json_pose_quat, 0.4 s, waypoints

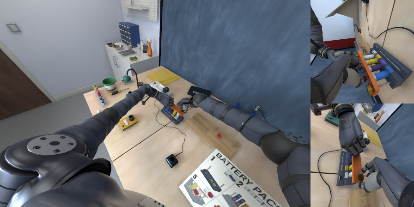R 637 101 120, 0 0 -100, 77 64 0, 9, tips 9 29 125, 18 61 125, 7 45 69, -10 41 62, -22 40 56. L 670 201 113, 70 -40 -60, 49 87 -1, 1, tips 15 -35 124, 16 -59 125, 7 -43 74, -9 -40 66, -22 -39 60. Base. Head 29 46. Camera 118 38 686, 62 33 -71, 48 -88 0
{"right": {"position": [0.637, 0.101, 0.120], "rotation": [0.000, -0.425, -0.905, 0.002], "gripper": 0.009, "thumb": [0.009, 0.029, 0.125], "index": [0.018, 0.061, 0.125], "middle": [0.007, 0.045, 0.069], "ring": [-0.010, 0.041, 0.062], "little": [-0.022, 0.040, 0.056]}, "left": {"position": [0.670, 0.201, 0.113], "rotation": [0.434, 0.224, 0.865, -0.118], "gripper": 0.001, "thumb": [0.015, -0.035, 0.124], "index": [0.016, -0.059, 0.125], "middle": [0.007, -0.043, 0.074], "ring": [-0.009, -0.040, 0.066], "little": [-0.022, -0.039, 0.060]}, "base": [0.000, 0.000, 0.000], "head": [0.498, 0.798]}

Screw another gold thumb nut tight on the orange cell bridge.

{"right": {"position": [0.639, 0.101, 0.118], "rotation": [0.001, -0.426, -0.905, 0.003], "gripper": 0.016, "thumb": [0.017, 0.024, 0.124], "index": [0.015, 0.067, 0.125], "middle": [0.007, 0.045, 0.068], "ring": [-0.010, 0.041, 0.061]}, "left": {"position": [0.668, 0.201, 0.099], "rotation": [0.424, 0.229, 0.869, -0.112], "gripper": 0.003, "thumb": [0.015, -0.035, 0.125], "index": [0.017, -0.063, 0.127], "little": [-0.021, -0.039, 0.059]}}
